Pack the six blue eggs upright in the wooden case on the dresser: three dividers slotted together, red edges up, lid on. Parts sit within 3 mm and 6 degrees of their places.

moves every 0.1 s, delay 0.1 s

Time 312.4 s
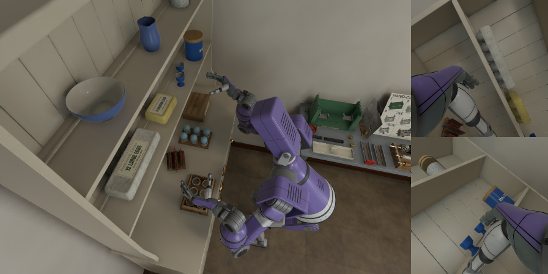C554 R509697481401493488490471595096t515488623i521606624m504606625r487607622e569781481 L494719355476489596597488523096t515512623i521394624m504394625r487393622e541796307

hold
R501504500501499499500
R502510500502497497500
R504519500505494494500
R505527500507491492500
R507534500509489490500
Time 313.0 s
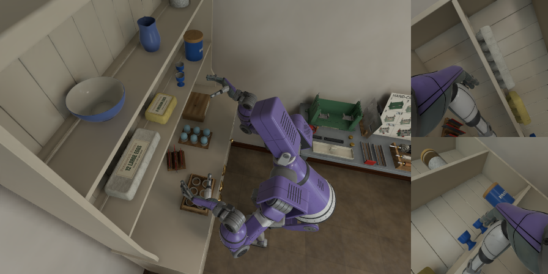C554 R510705481402502480481467592096t515488623i521606624m504606625r487607622e576786483 L494719355476489596597488523096t515512623i521394624m504394625r487393622e541796307

R507537499509489489500
R507538499509488489500
R507539499509488489500
R507538499510488489500
R507538499510488488500
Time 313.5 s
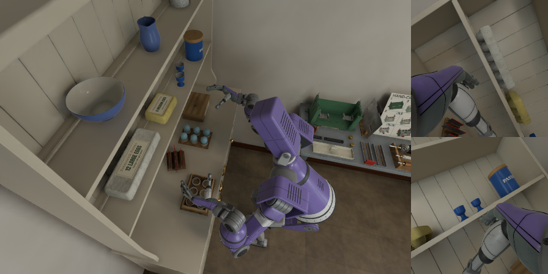C554 R514725480411525463456458579096t515488623i521606624m504606625r487607622e598793488 L494719355476489596597488523096t515512623i521394624m504394625r487393622e541796307

R506538499510488488500
R506538499509488488500
R506538498509488489500
R506538498509488489500
R506537498509488489500
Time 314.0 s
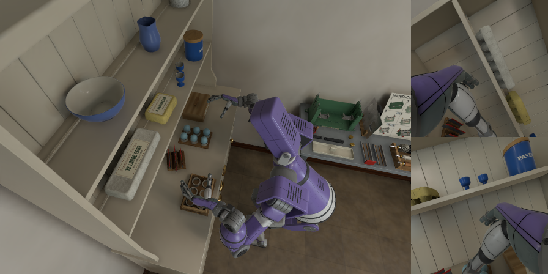C554 R518746478427548451432458560096t515488623i521606624m504606625r487607622e615794490 L494719355476489596597488523096t515512623i521394624m504394625r487393622e541796307

R505535499509489489500
R504529499507491491500
R503521499505493493500
R502512499503496496500
hold
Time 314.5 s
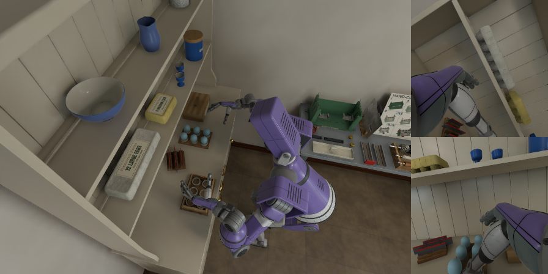C554 R520759478442563448419462545096t515488623i521606624m504606625r487607622e622791492 L494719355476489596597488523096t515512623i521394624m504394625r487393622e541796307

hold
hold
R500499500 L500499500
R500493500e505488505 L501493500e506492489
R500484500e510475508 L501485500e512481480
R501476500501500501500e511465509 L501476499500500501500e514471476
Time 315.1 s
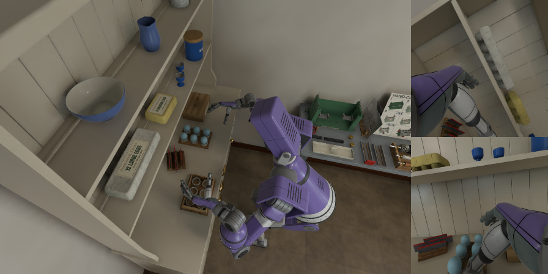C554 R520756478442563448419463545096t515488623i521606624m504606625r487607622e624786494 L494716355476489596597488523096t515512623i521394624m504394625r487393622e543793303

R501472500e509463509 L501472499e511467478
R500472500e507464508 L500472500e509467481
R499475500e506466506 L500476500e509470485
R499483500e508471503 L499482500e513476490
R500493500499500499500e509479500 L499492500500500499500e515485493
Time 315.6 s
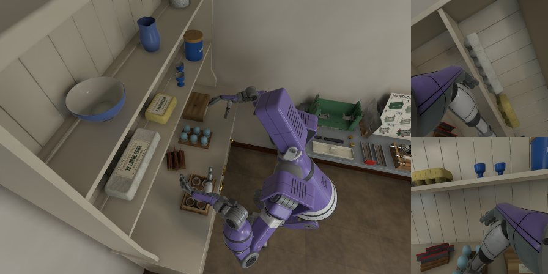C554 R520743478442563449419461544096t515488623i521606624m504606625r487607622e628769497 L494703355476488596597488523096t515512623i521394624m504394625r487393622e548777294

R500500500e506489500 L499500501e511493495
Le504499498
L500500500
hold
hold
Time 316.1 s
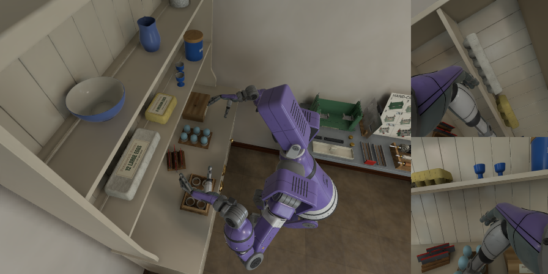C554 R520744478443563448419463544096t515488623i521606624m504606625r487607622e630766497 L494703355476489596597488523096t515512623i521394624m504394625r487393622e551776293

B500502501
B501508503
B503516506
B504524509
B505529512
B506533514
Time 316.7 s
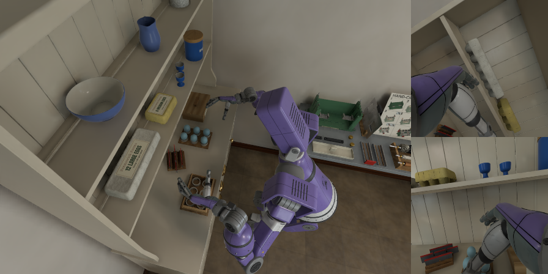C554 R515744470444563447418463543096t515488623i521606624m504606625r487607622e623766489 L491703346474489596596488525096t515512623i521394624m504394625r487393622e549776284

B506535515
B506535514
R500500500 B505533513
B505530512
B504524510
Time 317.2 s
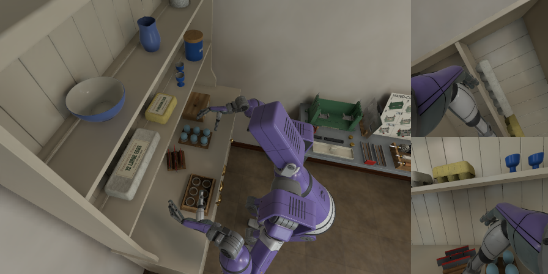C554 R503744449446563444416463539096t515488623i521606624m504606625r487607622e609766474 L485703324469489595595488529096t515512623i521394624m504394625r487393622e546776265

B503517507
B501509504
hold
hold
hold
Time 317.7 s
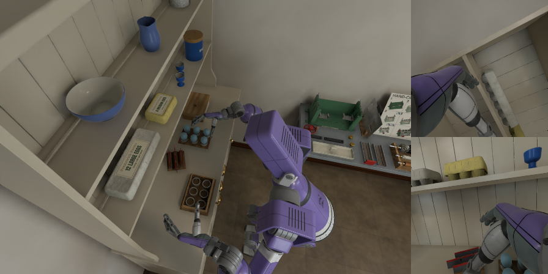C554 R499744441447563443415463537096t515488623i521606624m504606625r487607622e606766470 L483703316468489594594488531096t515512623i521394624m504394625r487393622e545776260

L499500500
hold
hold
hold
hold
Rr500499500
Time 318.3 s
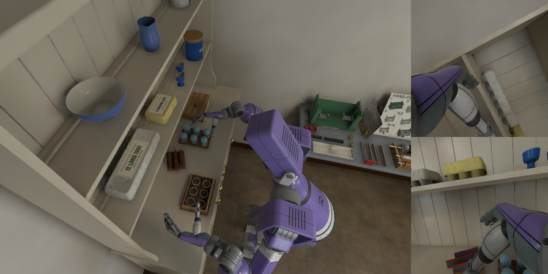C554 R499744441447563443415463537096t515488623i521606624m504606625r487607622e606766470 L483703317468489594594488531096t515512623i521394624m504394625r487393622e545775260

Ri501500500m501500500r500480501
Ri502500500m502500500r501448487
Ri502500500r502439457
Rr502461448
Rr502488463
Rr501499488
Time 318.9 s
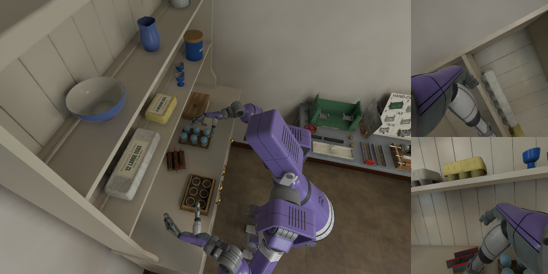C554 R499744441447563443415463537096t515488623i523606624m506606625r490540575e606766470 L483703317468489594594488531096t515512623i521394624m504394625r487393622e545775260

Rr500500495
R499501499t500503501i500494501m500497500
R495506497502498498500t500508501i500489501m500492500
R489513493503496497500t500512501i500486500m500488500
R480522488506494495500t500512500i501488500m500488500
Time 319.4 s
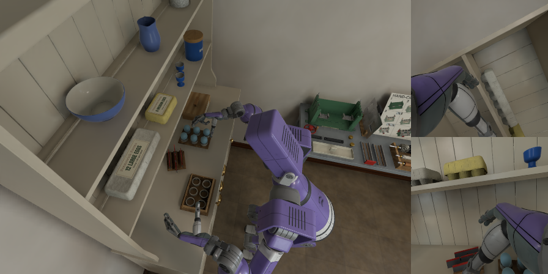C554 R498745440449565444414463535089t515494624i523596625m506600625r490540566e604765471 L483703317468489594594488531096t515512623i521394624m504394625r487393622e545775260

R473531483508491492500t500511500i501488500m500488500
R468537480509490491500t500512500i500487500m500488500
R467538479509489491500t500514500i500488500m500488500
R467538479510489490500t500512500i500488500m501488500
R467535481511489490500t500510500i500488500m501488500
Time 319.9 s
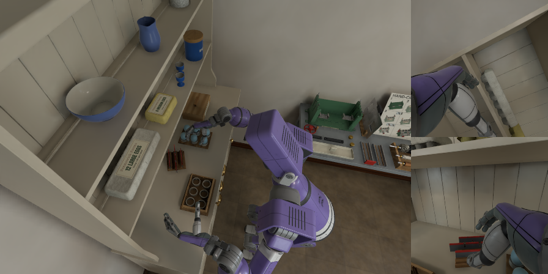C554 R485761432466577446406471518053t515512624i524577625m506582625r490540566e590765470 L483703317468489594594488531096t515512623i521394624m504394625r487393622e545775260

R466532485510489490500t500509500i500490500m500488500
R465527489509489491500t500510500i500495500m500489500
R461523494509490492500t500509500i500497500m500495500
R459520498508492493500t500504500m500497500
R465514501507494494500t500500499
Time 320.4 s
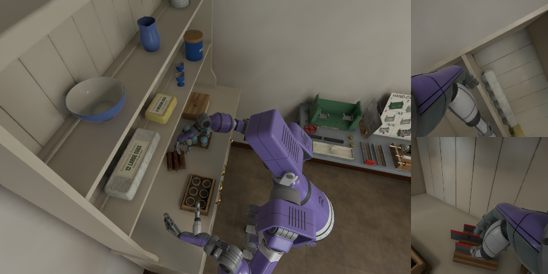C554 R466778426492590457401488493021t515528625i524564625m507565625r490540566e560763459 L483703317468489594594488531096t515512623i521394624m504394625r487393622e545775260

R476508503505496496500t500504499i499497499m500496499r500500499
R488502503t500502500i499500500m500499500r500501500
R496500502501499500500t500502500i500499500m500499500
Rt500500501i501501500m500501500r500500501
R500500500
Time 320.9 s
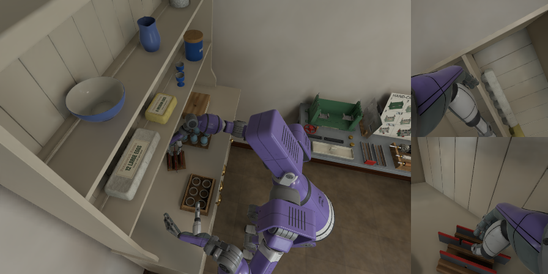C554 R458781427499592462401494487017t515531624i523562625m506563625r490541566e553760455 L483703317468489594594488531096t515512623i521394624m504394625r487393622e545775260

R500502499t500501500i500498500m500497500
R499508500t500506499i500496500m500495500
R499515500t500506500m500495500
R499518500i500496500m500495500
R500517500t500504500i500496500m500495500
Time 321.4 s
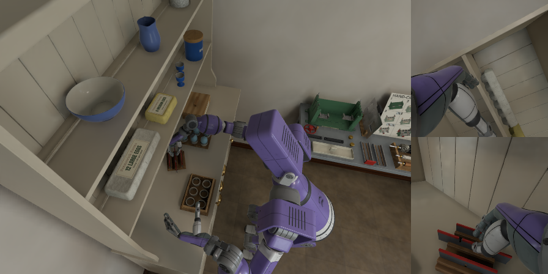C554 R458785427499592462401494487008t515536624i524559625m506558625r490540566e553762454 L483703317468489594594488531096t515512623i521394624m504394625r487393622e545775260

R500510501500501501500t500505500i500496500m500495500
Rt500505500i500495500m500495500
Rt500499500i500495500m500499500
Rt500504499i499499500m499498499
R500500500t501512496i499498498m499495497r500500498
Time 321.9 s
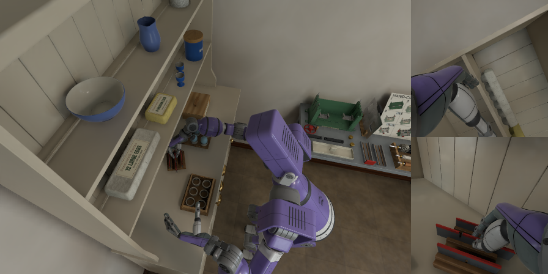C554 R458788427498592462401493488001t515537625i524553626m507553626r490540566e554763454 L483703316468489594594488531096t515512623i521394624m504394625r487393622e545775260

R500493500t501519493i498496497m499492496r500500497
R500485499t502519493i498493497m499491496r500500497
R501476497m499491495r500500497
R504473494t502517493r500500497
R511474485501502500500m500491495r500500497
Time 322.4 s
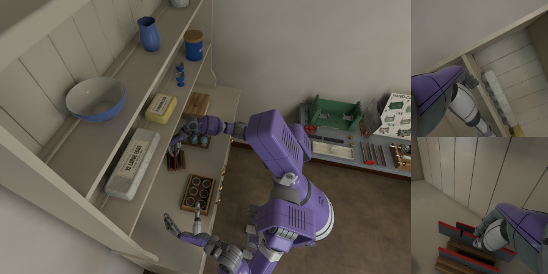C554 R458781426498593462401493488000t515541624i523555625m505553625r490540562e553760455 L483703317468489594594488531096t515512623i521394624m504394625r487393622e545775260

R518480475501506499500i499491497r500500497
R525489465501508499500
R529496459501509500500t501516494r500501497
R531500456501509500500
R532500456501509500500
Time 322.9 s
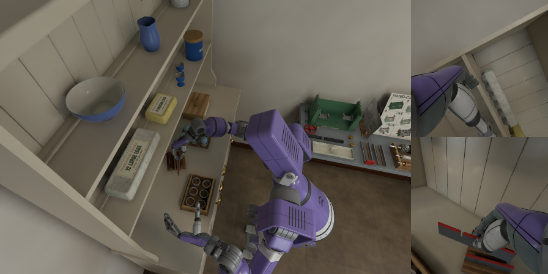C554 R469775411494593465400493499000t515540624i524554625m506553625r490541558e559764457 L483703317468489594594488531096t515512623i521394624m504394625r487393622e545776260

R531500455501509499500t501517493m500492496r500501499
R531501455501509499500
R531501455502509499500
R530501458502508499500
R528503461501508499500
